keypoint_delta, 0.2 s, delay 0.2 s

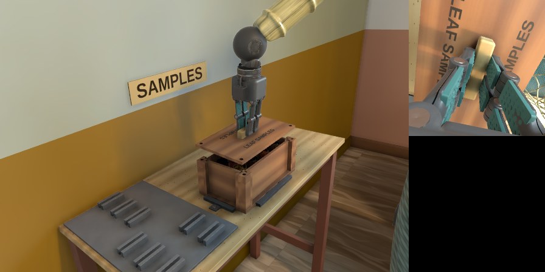R 103 343 842, -3 100 5, 74 5 -67, 18. Camera 507, -2 40 92, 100 6 0

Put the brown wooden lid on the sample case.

R499510474506499497495499508
